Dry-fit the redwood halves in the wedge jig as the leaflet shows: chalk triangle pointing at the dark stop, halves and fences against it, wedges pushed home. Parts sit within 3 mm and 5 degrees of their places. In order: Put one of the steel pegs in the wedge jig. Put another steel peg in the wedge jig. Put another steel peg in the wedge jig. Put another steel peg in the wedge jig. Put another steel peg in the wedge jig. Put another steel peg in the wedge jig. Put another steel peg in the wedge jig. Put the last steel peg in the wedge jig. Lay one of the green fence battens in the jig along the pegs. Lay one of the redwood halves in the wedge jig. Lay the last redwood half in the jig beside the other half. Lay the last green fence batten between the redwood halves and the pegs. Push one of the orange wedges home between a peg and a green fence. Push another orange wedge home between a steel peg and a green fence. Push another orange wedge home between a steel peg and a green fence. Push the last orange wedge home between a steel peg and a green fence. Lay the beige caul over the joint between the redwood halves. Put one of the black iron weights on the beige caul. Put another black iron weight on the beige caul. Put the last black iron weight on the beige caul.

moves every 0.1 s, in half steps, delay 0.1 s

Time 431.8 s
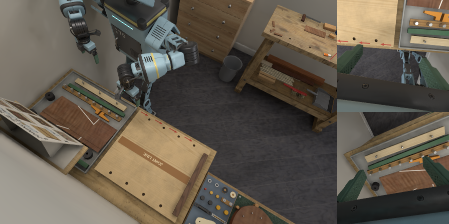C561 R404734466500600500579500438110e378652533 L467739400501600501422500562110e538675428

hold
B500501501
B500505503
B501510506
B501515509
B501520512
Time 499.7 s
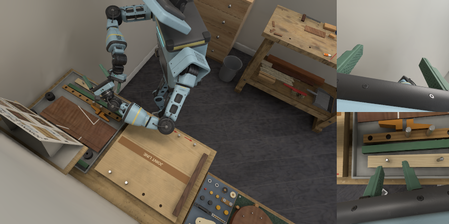C561 R435784441481583447406500533036e430720543 L416726433448453571583453530110e519760373

L539620527432522528500e495474485
L543636518432528521500e494476487
L550634508435532516500e490476489
L552630504437536510500e485476493
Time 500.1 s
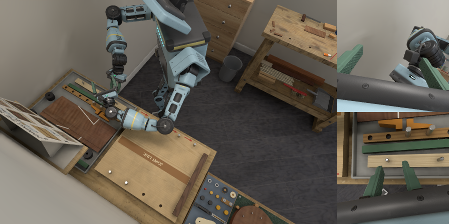C561 R435784441481583447406500533036e430720543 L426754437471488595595485527110e518755370

L548616507440538505500e476476497
L538594510443536504500e467474500
L529576518444534502500e458474506
L515556524446532503500
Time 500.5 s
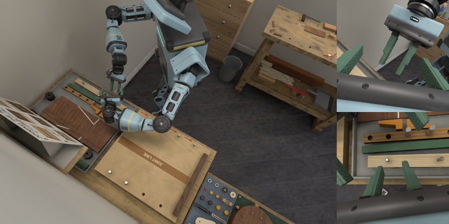C561 R435784441481583447406500533036e430720543 L436777440501534594600496501110e511750371

L507544523445530505500
L498538518446526506500
L491530506447522509500
L486524496446518511500
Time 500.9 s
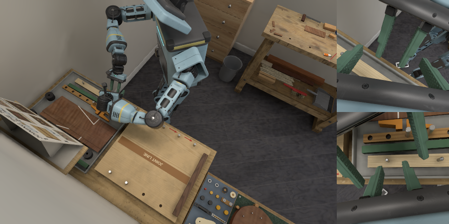C561 R435784441481583447406500533036e430720543 L435784443514565575599498484110e500743374

L480516487448516512500
L477512481449514513500
L474508474451510514500
L473504471452508512500
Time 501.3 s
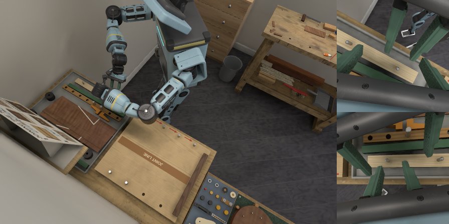C561 R435784441481583447406500533036e430720543 L430787438512590543597499475110e491734378

L473498468453508510500
L471494467456506510500
L472490466458502511500
L474486467460502510500
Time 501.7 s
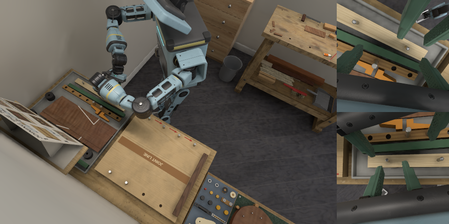C561 R435784441481583447406500533036e430720543 L424786431506599509596497471110e484727382

L475482468463500510500
L476482471466498509500
L478480474469498508500
L479478477470498509500
